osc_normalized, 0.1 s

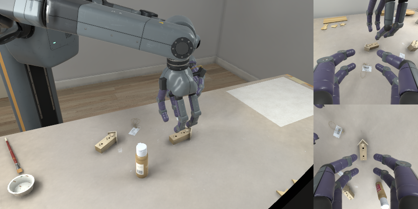R 716 -238 93, 4 4 -100, 77 -64 1, 42, tips 22 -31 176, 22 31 176, -22 31 176, -22 -31 176. L 699 -78 97, 36 -75 -56, -90 -44 0, 57, tips 22 38 176, 22 -38 176, -22 -38 176, -22 38 176. Camera 863 -843 525, -29 80 -52, 94 35 2

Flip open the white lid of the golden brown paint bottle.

[-0.031, -0.117, 0.054, 0.068, -0.047, -0.017, 0.42, 0.000, 0.000, 0.000, 0.000, 0.000, 0.000, 0.000, 0.000, 0.000, 0.000, 0.000, 0.000, -0.025, -0.129, -0.009, -0.039, -0.018, -0.004, 0.23, 0.000, 0.000, 0.000, 0.000, 0.000, 0.000, 0.000, 0.000, 0.000, 0.000, 0.000, 0.000]
